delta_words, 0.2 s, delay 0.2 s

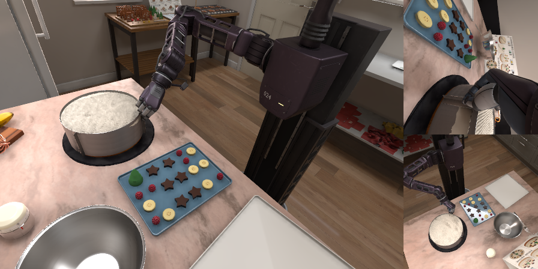R -144 439 564, -53 85 -1, 0 0 -100, 0, tips 15 35 105, 14 44 105, 5 37 54, -8 34 49, -18 33 44. Base. Camera 527, 7 66 75, 99 -11 0

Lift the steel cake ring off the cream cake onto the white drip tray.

R right 3 up 5 tipaway 0 open 1t502532481i506471480m500501498r500501499l500501499 B500500500
